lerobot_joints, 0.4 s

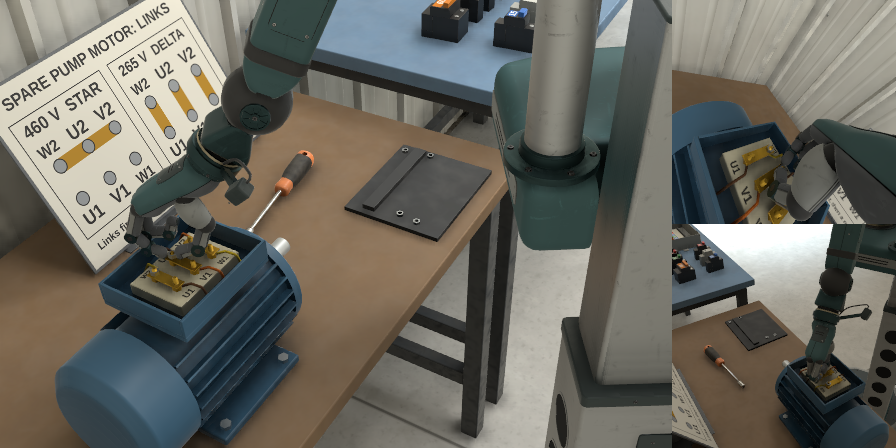R joints -91 46 108 -13 7, 28 585 204, -8 5 -100, 8 100 4, 2, tips 19 35 106, 18 59 108, 6 44 71. Torso joints 774. Base. Camera -720 336 868, 77 5 -64, 1 -100 -6
{"j1.pos": -91.2, "j2.pos": 45.9, "j3.pos": 107.7, "j4.pos": -13.3, "j5.pos": 7.1, "grip.pos": 2, "thumb_x.pos": 19.2, "thumb_y.pos": 35.1, "thumb_z.pos": 105.6, "index_x.pos": 18.3, "index_y.pos": 59.3, "index_z.pos": 108.3, "middle_x.pos": 6.3, "middle_y.pos": 44.4, "middle_z.pos": 71.4, "t1.pos": 774.0, "forward.pos": 0.0, "left.pos": 0.0, "turn_left.pos": 0.0}

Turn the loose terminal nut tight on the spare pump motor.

{"j1.pos": -91.2, "j2.pos": 45.9, "j3.pos": 107.7, "j4.pos": -13.3, "j5.pos": 7.1, "grip.pos": 2, "thumb_x.pos": 7.9, "thumb_y.pos": 35.2, "thumb_z.pos": 105.5, "index_x.pos": 27.8, "index_y.pos": 57.6, "index_z.pos": 108.4, "middle_x.pos": 6.3, "middle_y.pos": 44.4, "middle_z.pos": 71.1, "t1.pos": 774.0, "forward.pos": 0.1, "left.pos": 0.0, "turn_left.pos": 0.0}
